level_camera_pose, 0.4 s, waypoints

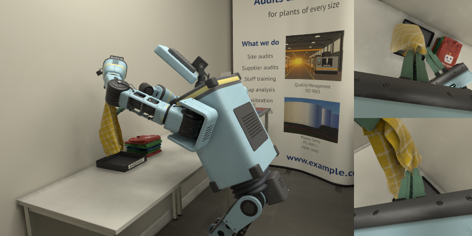R -351 289 1727, -79 54 -29, -45 -18 88, 2. L -366 207 1665, -26 93 27, 36 -17 92, 3. Base. Camera 616, -1 19 98, 100 4 0
R412572682421554471455482588002 L408552666474593527536483592003 B500500500

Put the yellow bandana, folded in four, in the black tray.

R416571683425561475452475584003 L410553666474592529558491581004
